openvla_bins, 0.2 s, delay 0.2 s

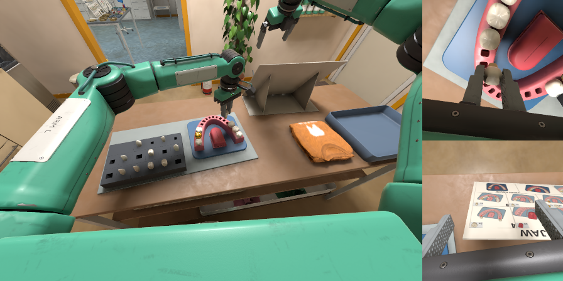R 260 -425 600, 2 23 97, 95 -32 6, 110. L 67 -126 633, -1 63 78, -76 50 -41, 22. Base. Camera 547, 0 -62 -78

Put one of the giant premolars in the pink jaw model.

128 128 128 128 128 128 255 128 128 128 128 128 128 1 128 128 128
